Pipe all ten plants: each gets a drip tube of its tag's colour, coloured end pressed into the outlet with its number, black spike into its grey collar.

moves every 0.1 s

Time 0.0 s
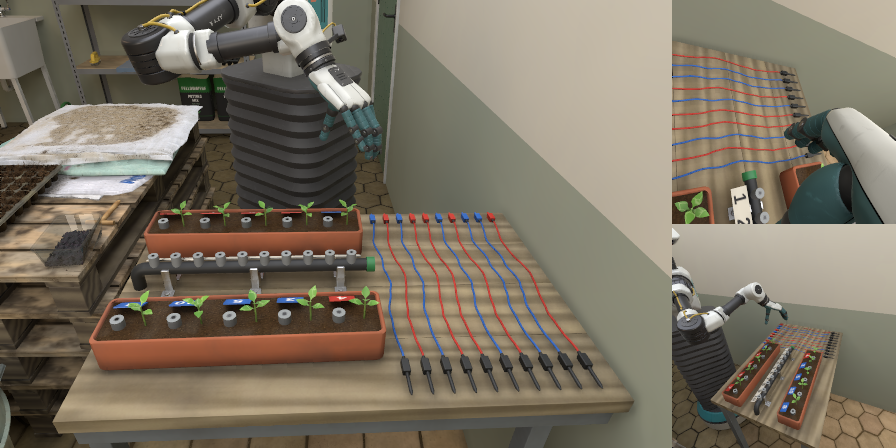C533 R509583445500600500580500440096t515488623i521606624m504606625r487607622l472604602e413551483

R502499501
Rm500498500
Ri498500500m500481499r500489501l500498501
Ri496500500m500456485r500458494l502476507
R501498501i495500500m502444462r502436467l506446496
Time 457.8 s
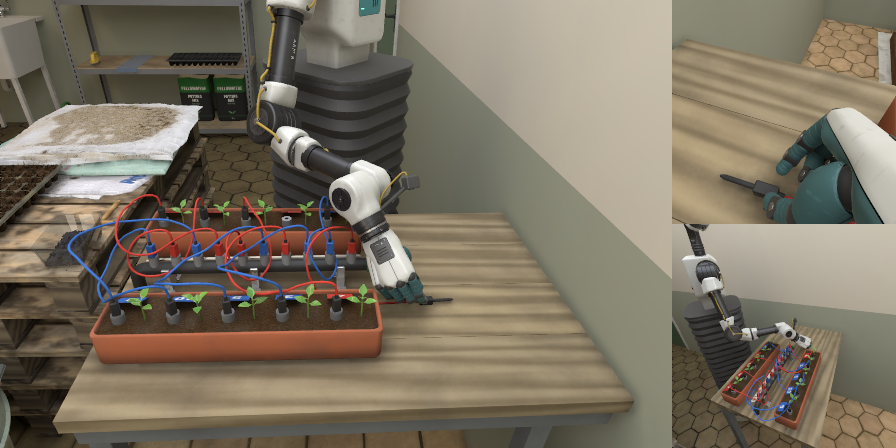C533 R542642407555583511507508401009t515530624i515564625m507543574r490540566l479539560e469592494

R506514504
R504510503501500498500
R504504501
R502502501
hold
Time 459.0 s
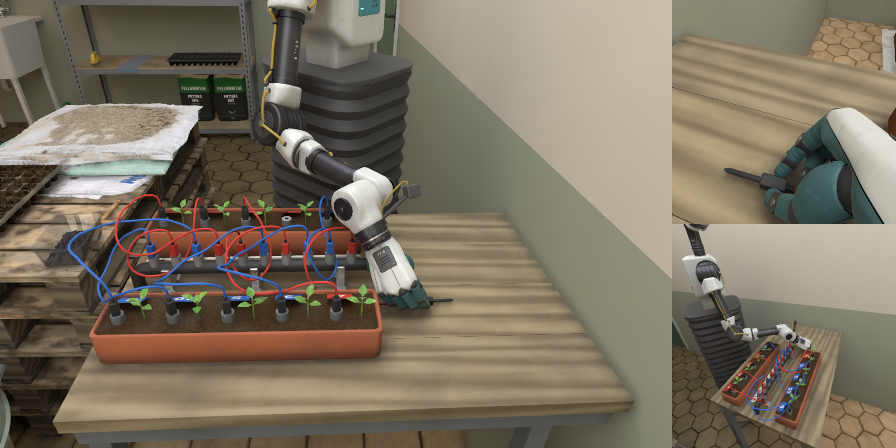C533 R544646407556582511507508401003t515534624i516560625m507543574r490540566l479539560e472593494

Rt501508497i501493497r500500499
Rt502521492i503482492m500500497r500500497l501501498
Rt504531485i506471484
Rt504531485i506470484m500500497r500500497l501500497
R501500502m500500497r500500497l500500497
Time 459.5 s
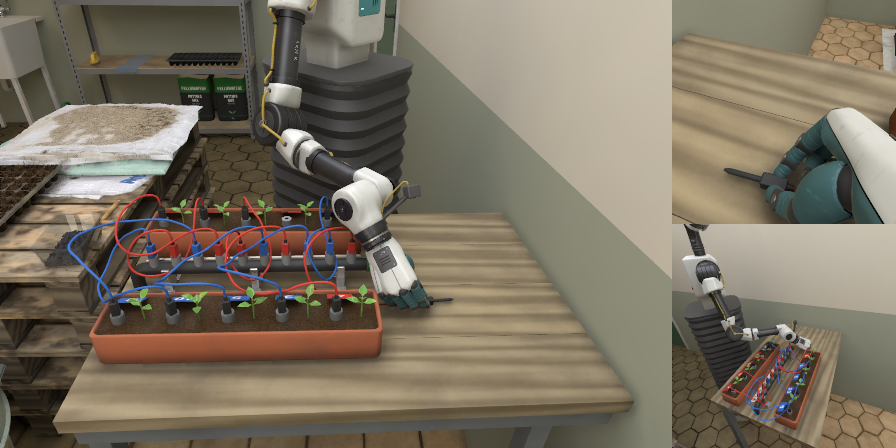C533 R544646408556582511507509401000t515536624i516558625m507543571r490540563l479539557e472593494

Rm500500497r500500497
Rm500500497r500500497l500500498
R501498502m500500497r500500497l501501498
R501494502
R501488501t503529486i506471485m500500497r500501498l500501498
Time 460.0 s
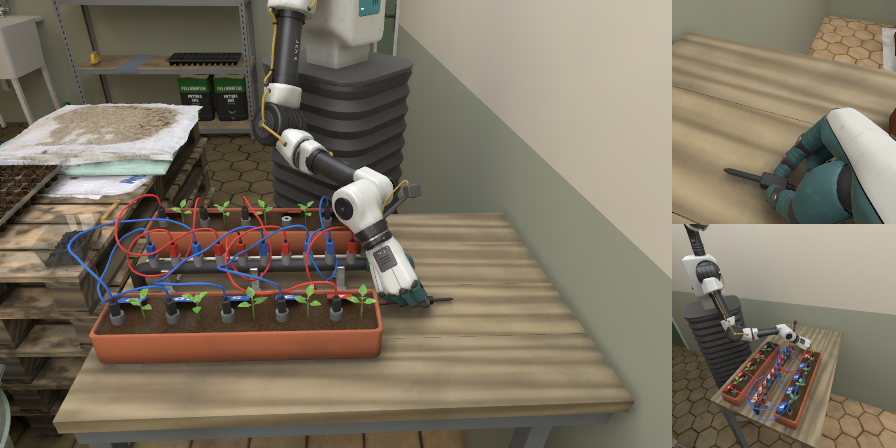C533 R544646408556582511507509401000t515537624i516558625m507544567r491540559l479540554e472593495

R500479501t502521491i504478490m500500497r499501498l500500498
R500472501t501513496i502486495m500500497l500500498
R501467501499500504500t502512496m500501497r499501498l500501498
R502463501498499508500t502513496
R503460500497498513500t502514495r500502499
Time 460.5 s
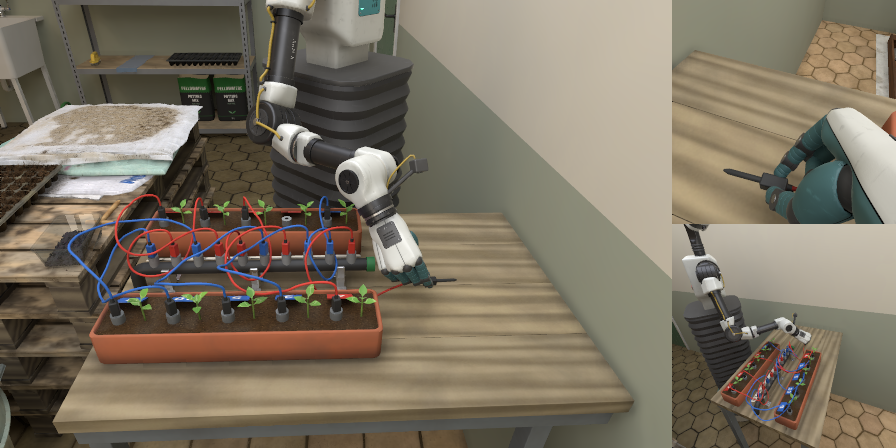C533 R544632408552585510507508401001t515536624i516558625m507545563r490541556l478541551e469592493

R503459500496498518500t502518493i503483493
R501460502495498522500t503521491i504479491r500502500
R498464504496499524500t503524490i504476489
R493467505496499525500t503527488i505473487
R489469506496500526500t504529486i505470484
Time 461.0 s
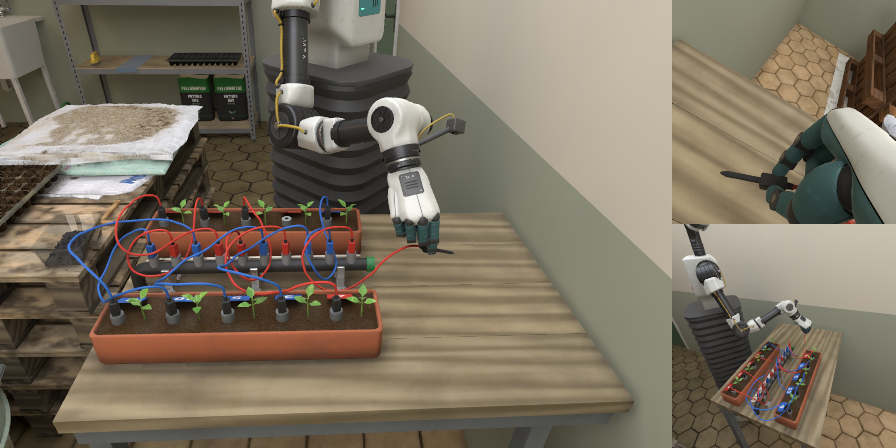C533 R542614408517598504507503400000t515537623i518558625m507545562r490543556l478541551e483592490

R485470507496500526500t505530486i504470484
R482469509496499527500
R482470509497499526500
R484473508497500523500
R488480506497500518500
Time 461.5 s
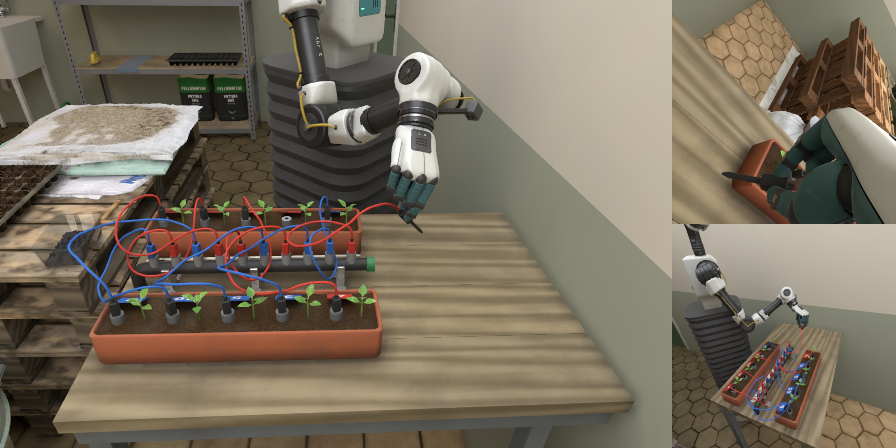C533 R531599411474596497507499400000t514537624i516558625m507545562r490543556l478541551e498591491

R491486505498499512500
R495492503499500506500t506525489i505475488
R498496502500500503500t505518494i503482493r500500499l500501500
R500498501500500501500t504513496i502487495
hold
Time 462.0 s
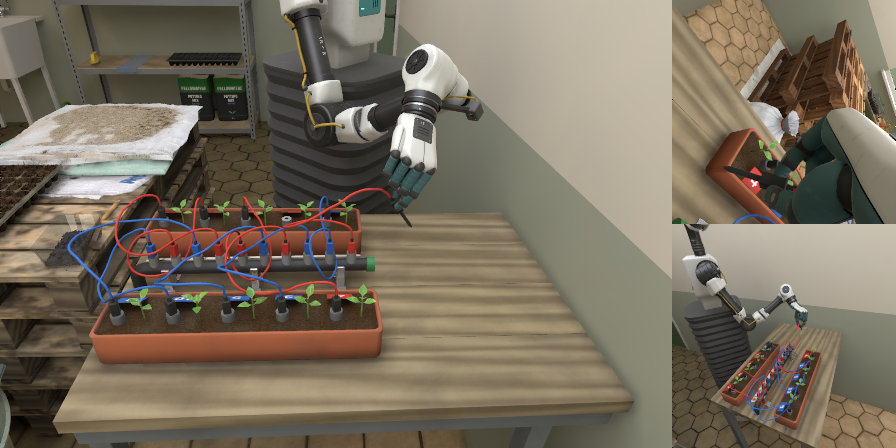C533 R528596412462593495508498400001t516536624i516558625m507545562r490543555l478542550e501591492

Rt501513495
hold
R500498502
hold
hold
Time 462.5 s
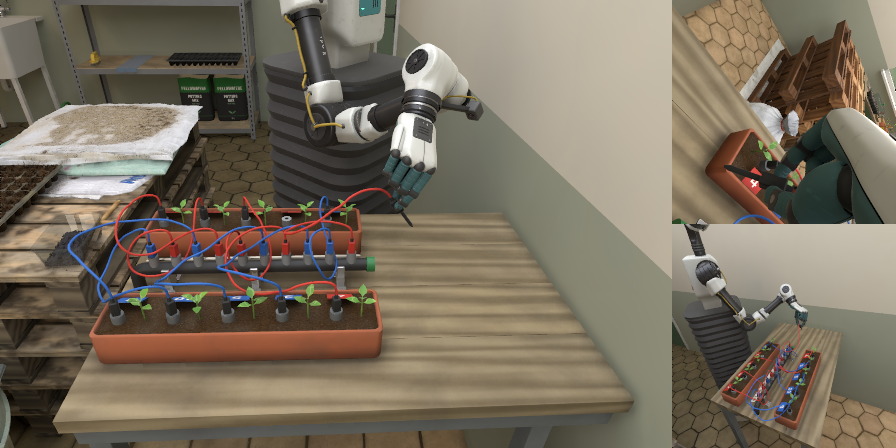C533 R528596412463593495507498400001t516535624i516558625m507545562r490543555l478542550e501591492

R500498502
B497503495
B488509484
B478518471
B469527459
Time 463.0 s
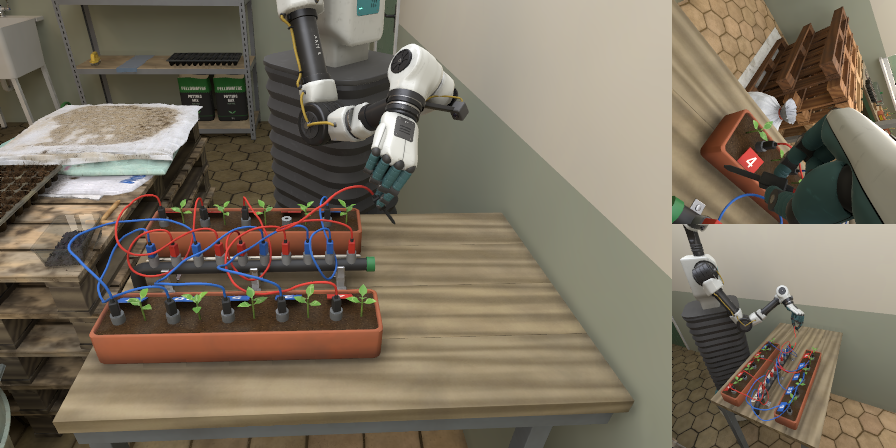C533 R519596418462593498502498400001t516536624i516558625m507545562r490543555l478542550e497591498

B463532451
B460534447
B462533450
B467529456
B474522465
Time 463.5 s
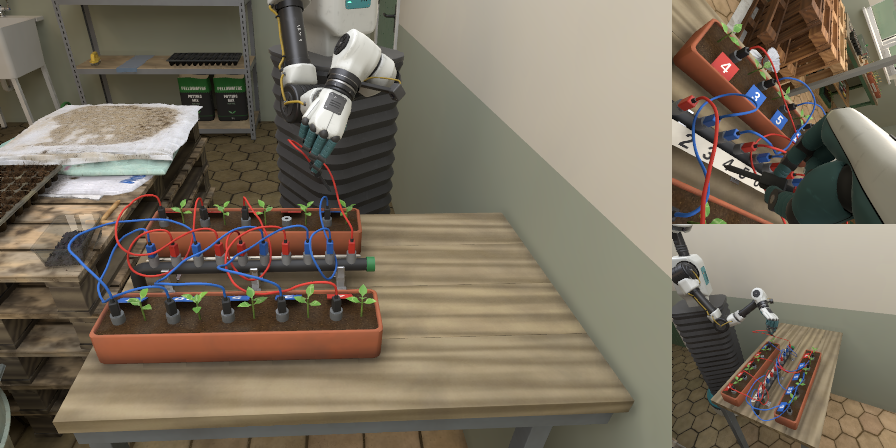C533 R492595447463593503484497401001t516536624i516558625m507545562r490543555l478542550e484591527

B484513478
hold
hold
hold
hold
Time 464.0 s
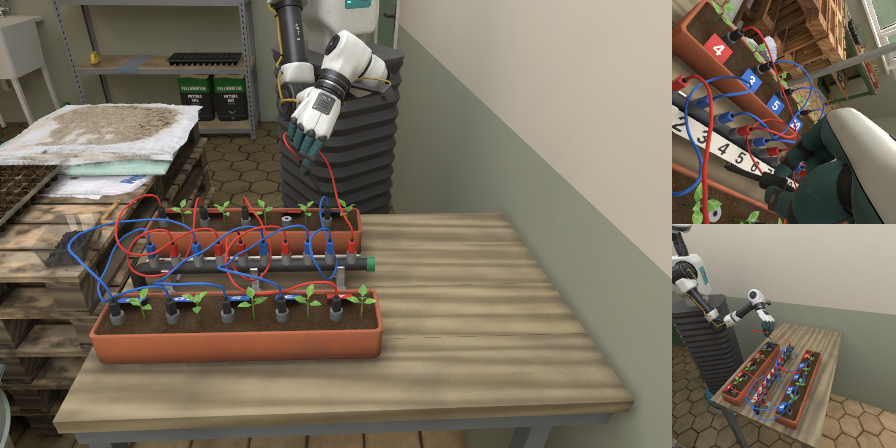C533 R488596449463593505482498402001t516536624i516558625m507545562r490543555l478542550e482591533

hold
hold
hold
hold
hold
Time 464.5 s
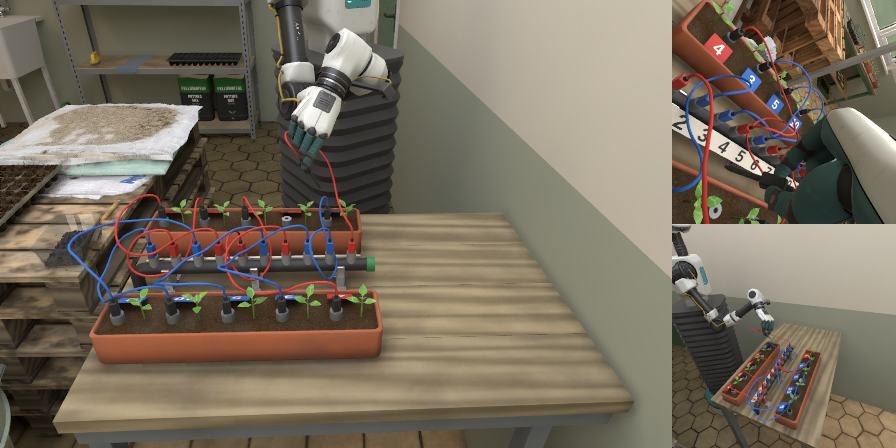C533 R488596450463593505482498402001t516536624i516558625m507545562r490543555l478542550e482591533

hold
hold
R499497504500500502500t500513496
R496497506501500505500
R492497509501501510500
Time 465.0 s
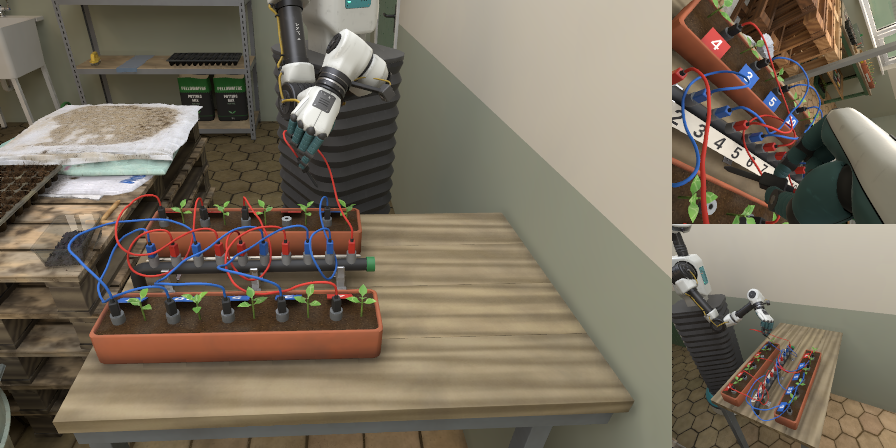C533 R487595451458591506482498402001t516535624i516558625m507545562r490543555l478542550e482591534

R489497511502502515500
R489502511503502519500
R489510509504501522500
R492521506504499524500
R495529502504498523500
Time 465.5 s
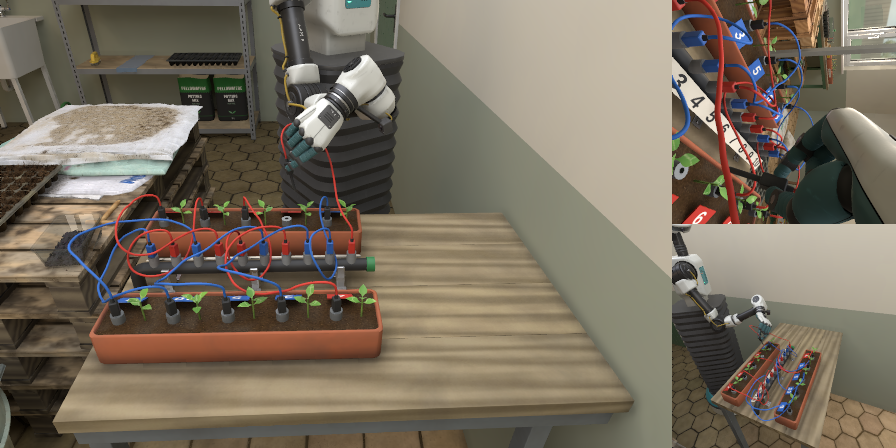C533 R480600455429570510482496402001t516535624i516558625m507545562r490543555l478542550e486593539

R498533501504497520500
R499531499503497516500
R500525500502498510500
R500518501501499506500
R500510501
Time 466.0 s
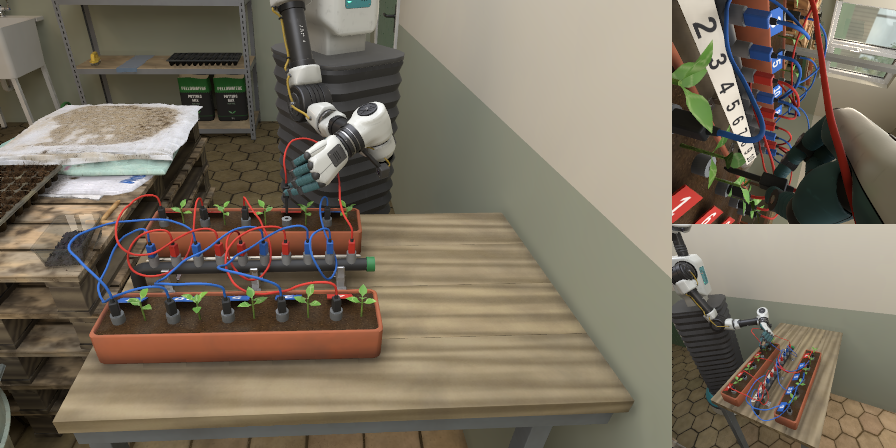C533 R479613454415552511486497401001t516535624i516558625m507545562r490543555l478542550e487594543

R500505501
hold
hold
hold
R500501501502500499500
R499504502504500498500
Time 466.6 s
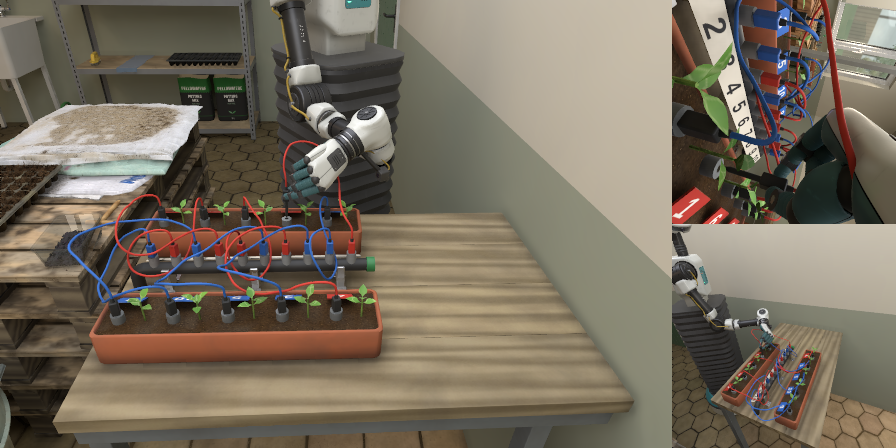C533 R479615454416553511486499401001t516535624i516558625m507545562r490543555l478542550e487594543

R499505502
R500505501
R500503501
hold
hold
hold
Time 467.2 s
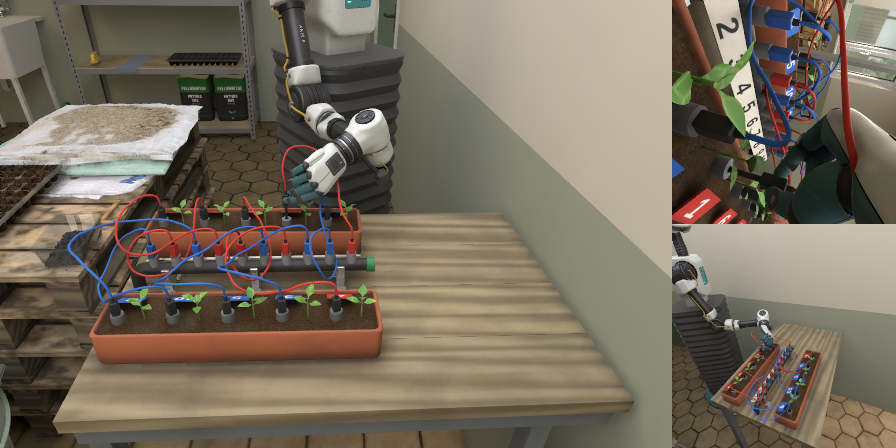C533 R479617455416553512486501401001t516535624i516558625m507545562r490543555l478542550e487594543

R501501501500499500500
R501504502500497500500
R501507502500496500500
R501506502500496500500
R500506502500496500500
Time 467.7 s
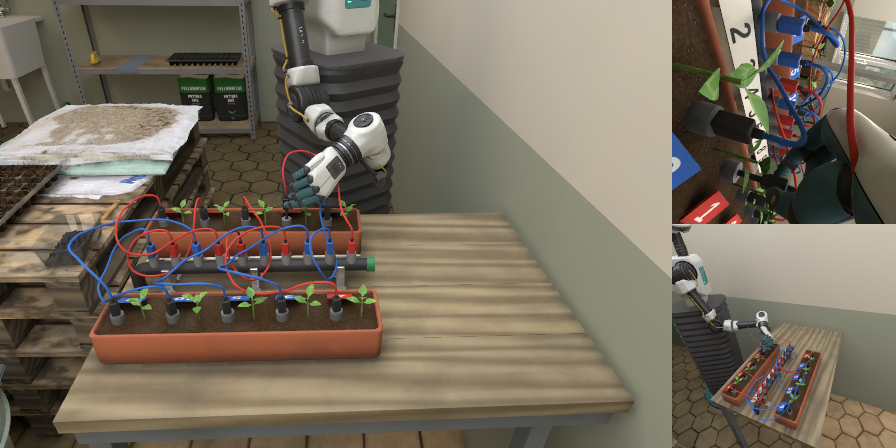C533 R479620455416553508491501400001t515535624i516558625m507545562r490543555l478542550e486595545

R500507502500496500500t501515494i503485494
R500509502500497500500t502519493i503482492
R500510502500497500500t504522492i504478491
R500509502t507525490i505476489
Rt507528488i505473487
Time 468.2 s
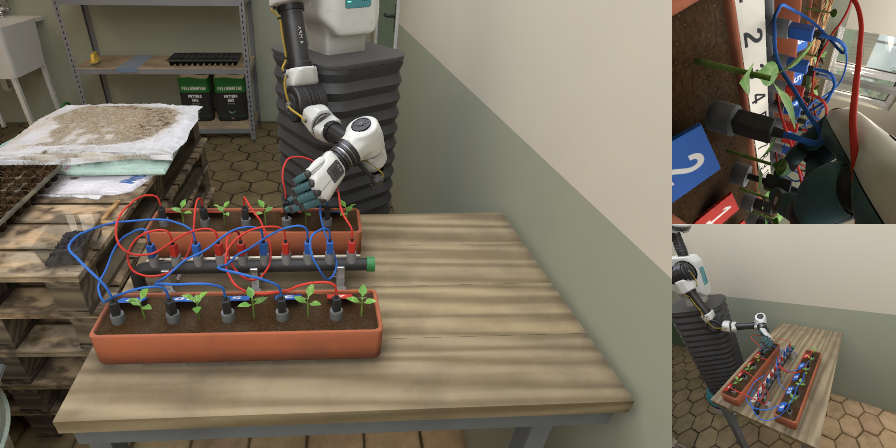C533 R479623455415553503496500400000t512536623i516558625m507545562r490543555l478542550e484596547

R500503501501500499500t508531486i506471485
hold
hold
R500501501500500498500t506524490i504477490
R500498501500499495500t502508497i501492497
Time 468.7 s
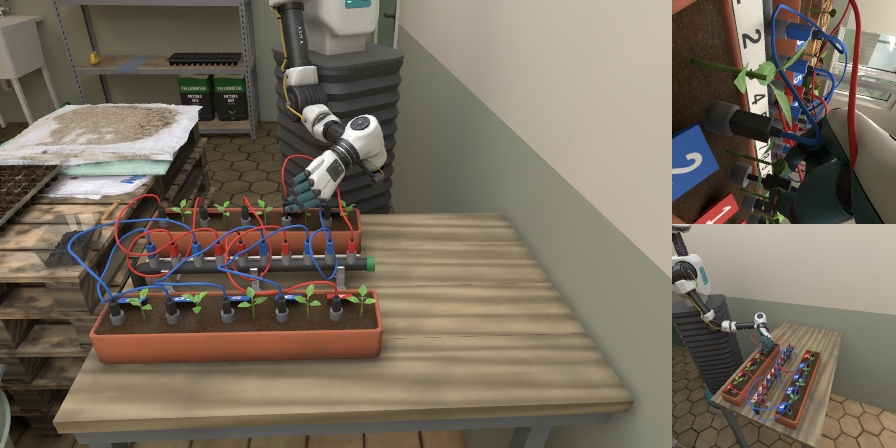C533 R479622455417555503496499400000t512536624i517558625m507545562r490543555l478542550e484596547

R499497501501498488500t500499500i500501500
R498496501501498480500t500497500i499503500
R496495501501497474500t500498500
R494494501500496471500
R494491502500496469500i500499500
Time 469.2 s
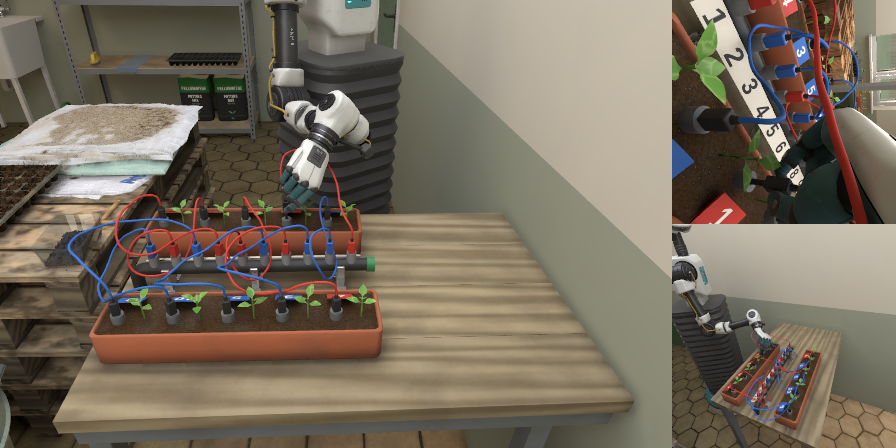C533 R478622455445583500502501400005t512533624i516561625m507545562r490543555l478542550e473597549

R494489502501496468500
R495487501501496469500
R495488501501496470500
R496489501501497474500
R497492502501497479500
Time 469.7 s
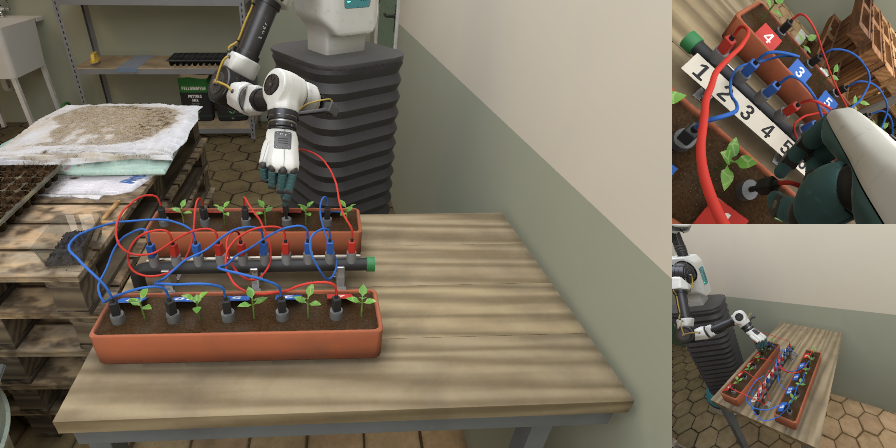C533 R476617455492600499509500400005t512533624i516560625m507545562r490543555l478542550e437587545

R500495501501499487500t501499500i500501500m500500502r500499502l500499501
Rm500500504r500499504l500499503
R502498500500500499500t502498500i499502500m500499508r500498507l501498506
Rm499500505r500500505l501499503
Rr500500502l501498505
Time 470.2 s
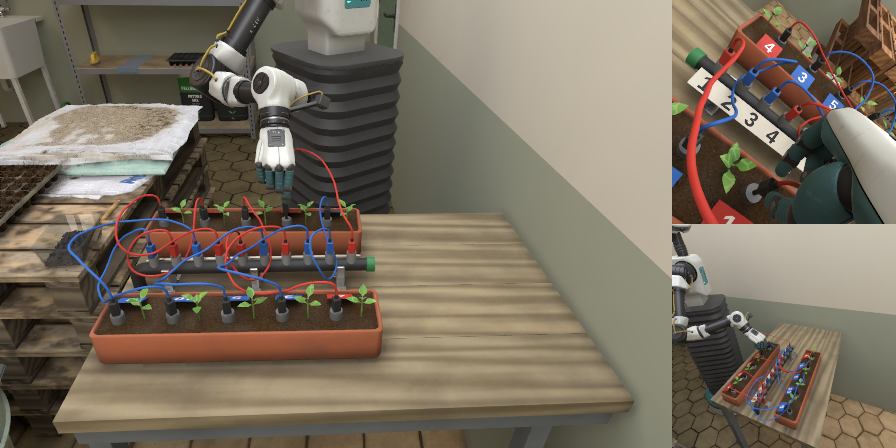C533 R477617455500600500510500401007t514531624i515562625m506544569r490542562l478540555e426580544

Rm500500502r500500502
Rm500500502
Rt501503501i501496501m500499505r500499504l500500502
R500498500r500499503
Rt501504500i501495500m500500503
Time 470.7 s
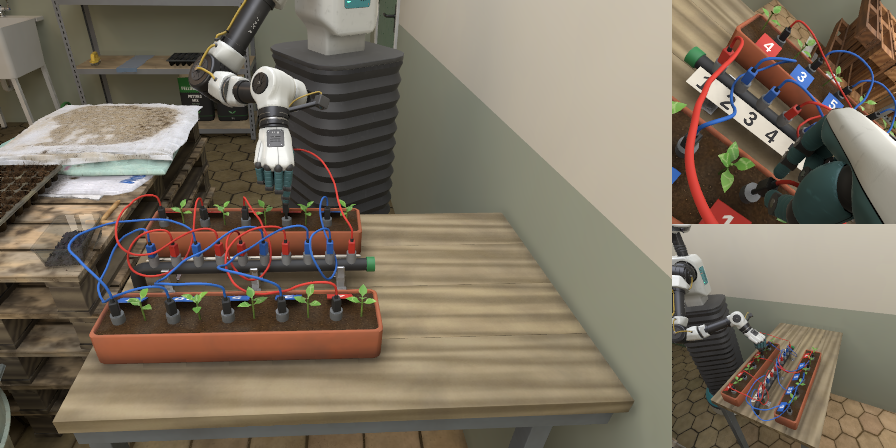C533 R476617455500600500510500400003t515533625i516559626m506543574r490541566l478539559e426580544

Rt500505500i500496499
Rt501505499i501493498
R501500500t501514495i502485494m500500498r500500498l501500498
R501501501t501505498i501495498m500500499r499500500l501500500
R501501501t502516494i503485494m500500498r500500498l500500498
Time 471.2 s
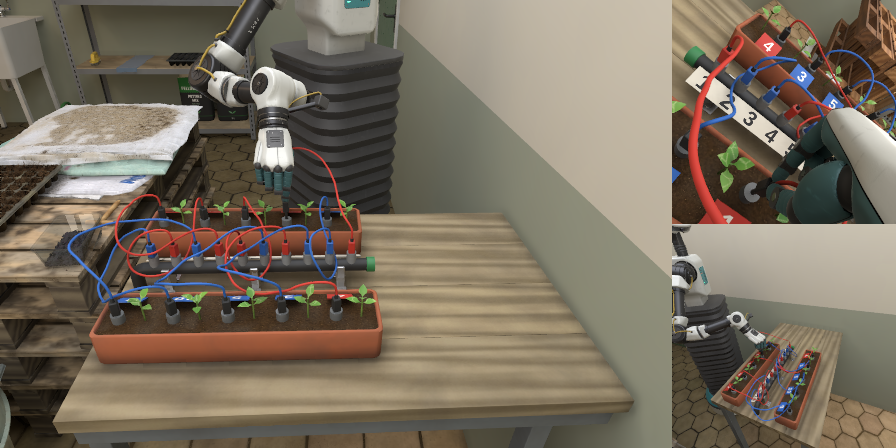C533 R476617455500600500510500401000t516538623i517554624m506544573r490540565l479539559e426579544

R501504501t503527488i505474487m500500497r500500497l500500497
R501507501t503530485i505471484
R501512502m500500497r500500497
R500516502t503528486i505473485m500500497r500500497l501501498
R499519503t503526488i505475487m500500497l501501498
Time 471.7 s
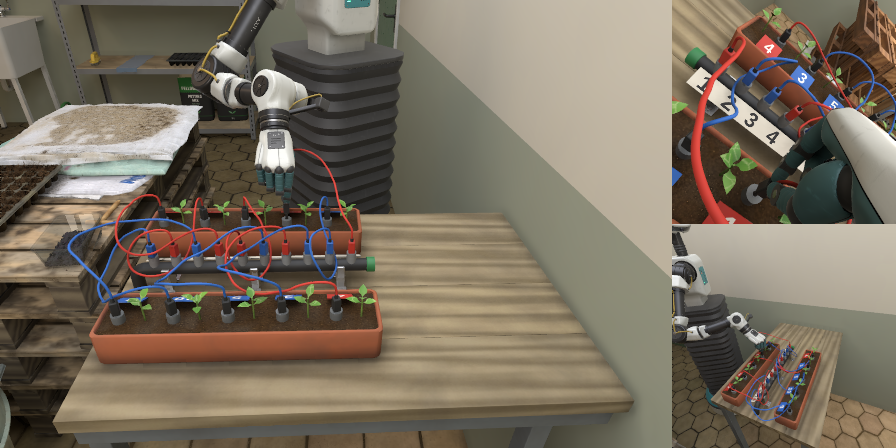C533 R477618455500600498510498401000t516539623i517553624m506544569r490540560l479540555e427581545

R499522503t502523490i504477489m500500497r500500497l501501498
R500517502t502521492i504479491m500500497r500501497l500501498
R500512502t502518493i504482492m500500497l500500498
R499511503t502516494i503485493m500500497l500501498
Rt501513496i502488495r500501498
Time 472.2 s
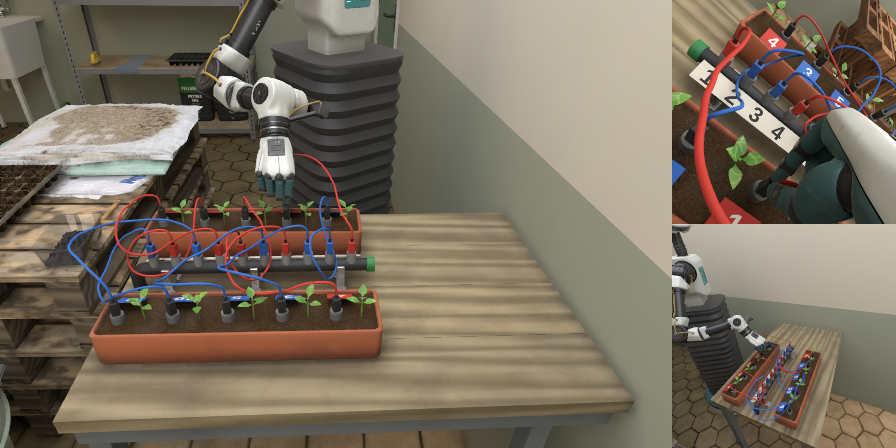C533 R477622455500600498510498401000t516539623i517553625m507544564r490541557l479541552e429582546

Rt501510497i502490497m500501498l500501499
Rt501513496i502486495r499501499
Rt502516494i503484493r499502500
R500511503t501514495i502486495
Rt500511496i501490496r500501500
R500510503t500505498i500495498m500500502r500499501l500500501
R500508503t500492500i499509500m500499505r500500503l501498503
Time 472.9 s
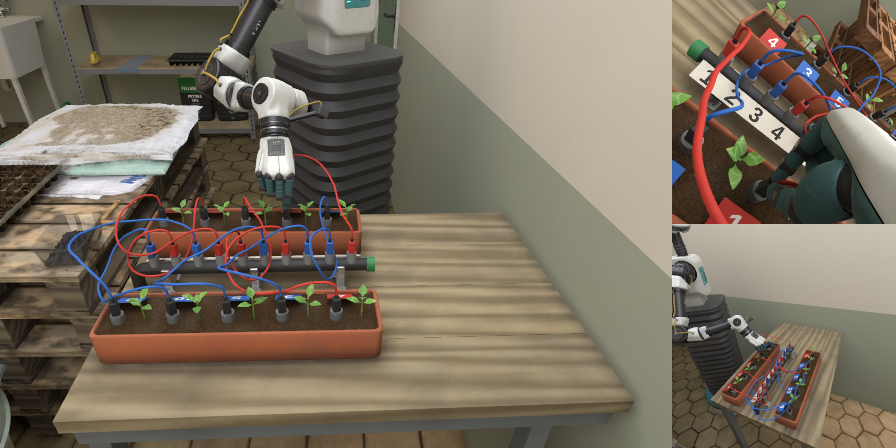C533 R477622455500600498510498401000t515539624i516553625m507545563r490543556l478542551e429582546

R500505502t500481501i499521501m500500507r500497506l501498505
R500500502501500500500t500478501i499523501m500499508r500498508l501498507
R501491501t500485501i499526502
R502480499499500500500i499509500m500499504r500500504
R502473498499500500500t500498500i500501500l500500502
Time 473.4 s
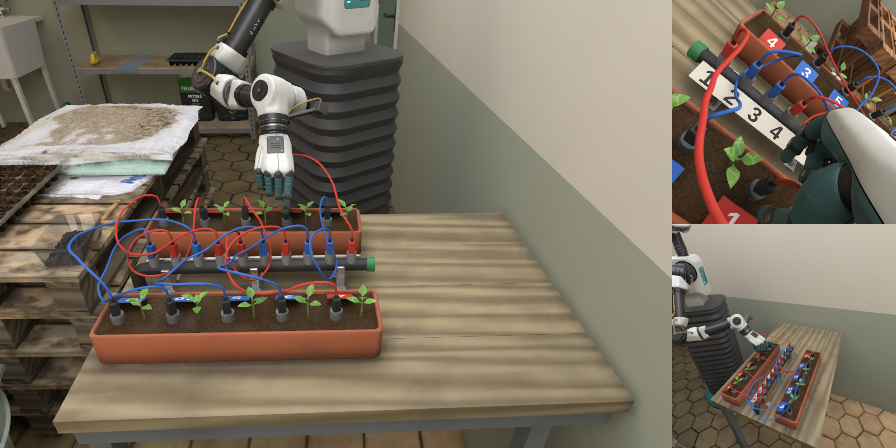C533 R476619455500600499510499401029t515518625i515579625m507544573r490540565l479539559e427580545

R502468498m500500502l500500501
R502465496i500498500
R501463493
R502462492
R503459492
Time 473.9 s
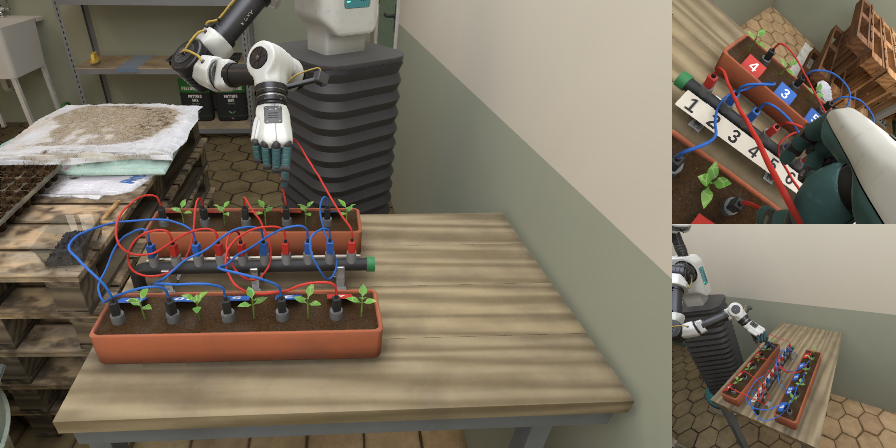C533 R477602452501600499510499401027t516518625i515576625m507543575r490541566l479539560e419568536

R504455491
R505452491
R507454490
R509456489
R514465490500500501500
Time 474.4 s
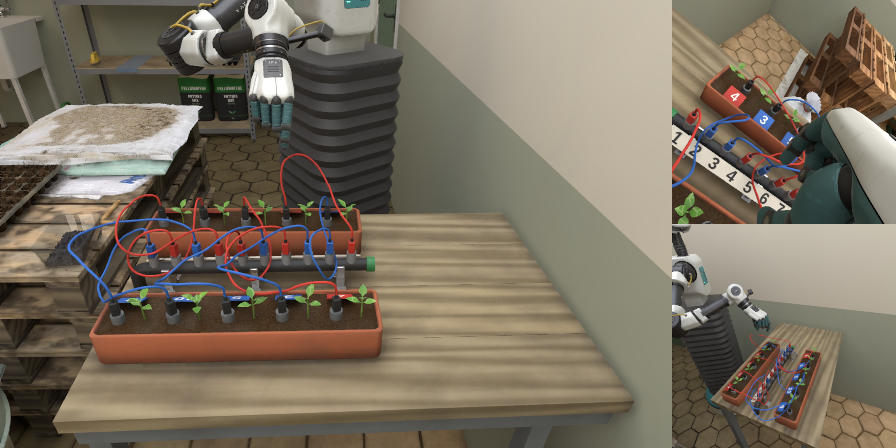C533 R479579447501600499510498401028t515517625i515576625m507543575r490541566l479539560e419558524

R519475492499500502500
R524483494500500502500
R529487495500500503500
R534491496500500504500
R538494497500500504500
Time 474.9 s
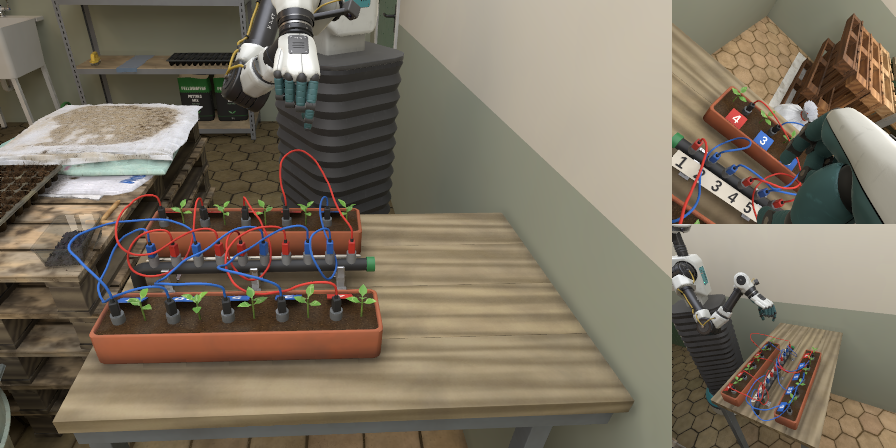C533 R491571444497600498510499401028t515517625i515576625m507543575r490541566l479539560e457578516

R544495496500500504500
R552494495500500505500
R557493495500500506500
R558493495500500506500
R553494496499500506500
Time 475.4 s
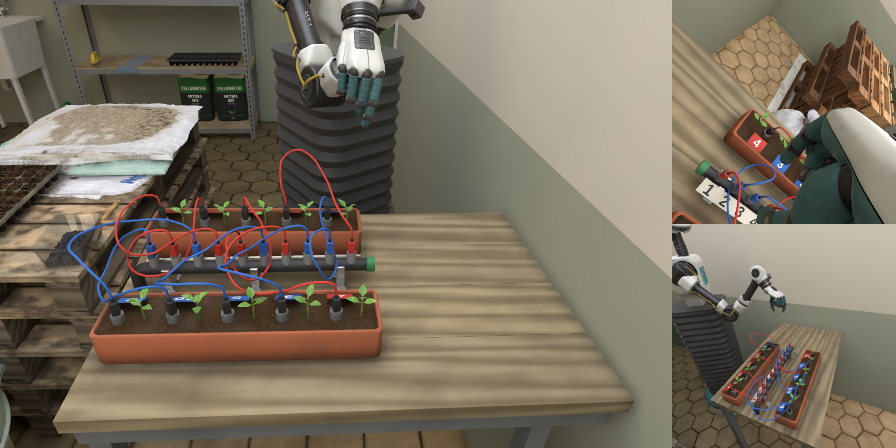C533 R517568441489599499510500401028t515517625i515576625m507543575r490541566l479539560e500575517

R547494497499500505500
R535495498499500503500
R523496499499500502500
R511498500
hold
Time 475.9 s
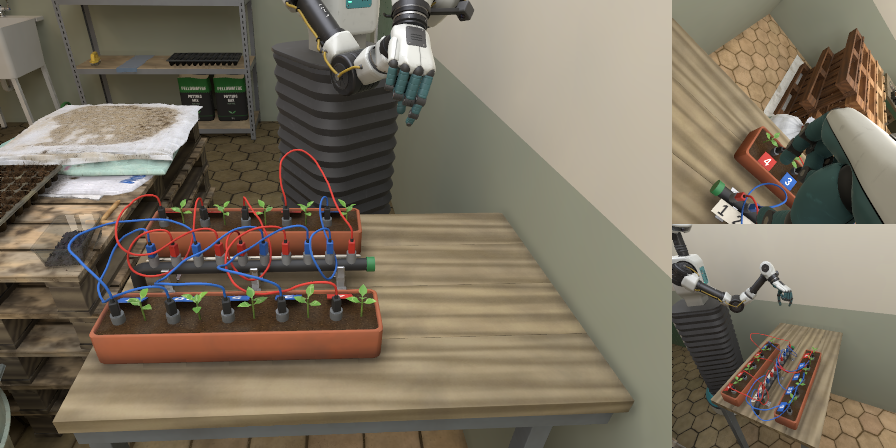C533 R533567439482598498511500401028t515517625i515576625m507543575r490541566l479539560e516569520

hold
hold
R501498502
hold
R501498503
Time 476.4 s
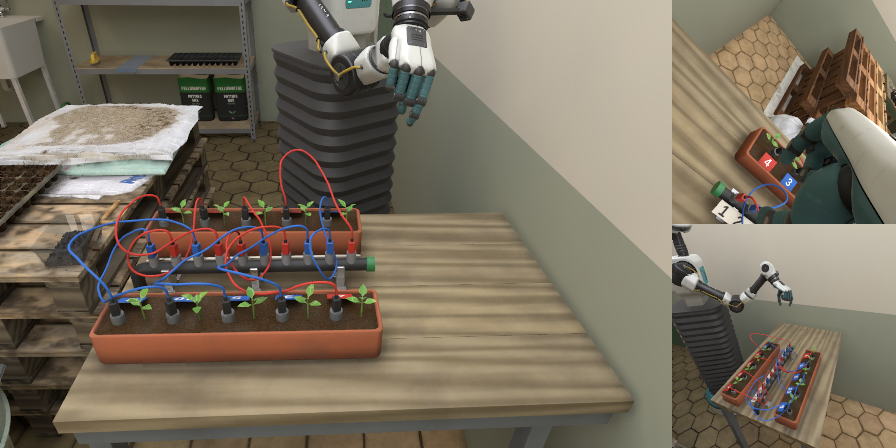C533 R533567439483598498511500401028t515517625i515576625m507543575r490541566l479539560e516569521

hold
hold
hold
hold
hold
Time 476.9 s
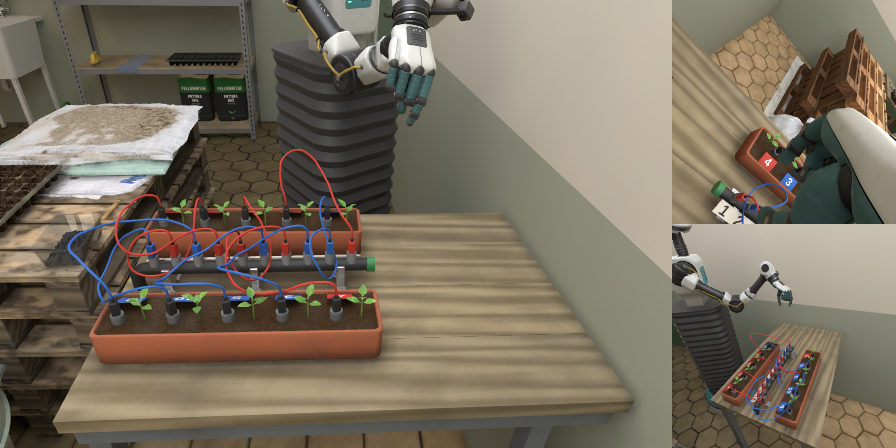C533 R533567440483598498511500401028t515517625i515576625m507543575r490541566l479539560e516569521

hold
hold
hold
hold
hold
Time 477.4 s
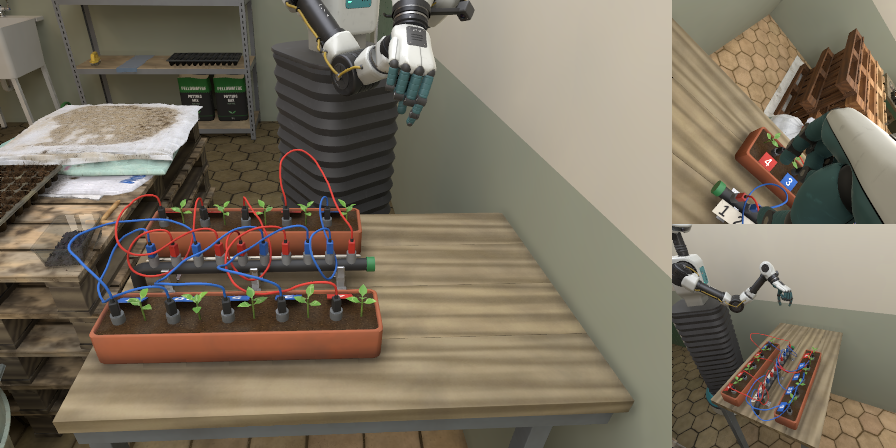C533 R533567440483598498511500401028t515517625i515576625m507543575r490541566l479539560e516569521

done
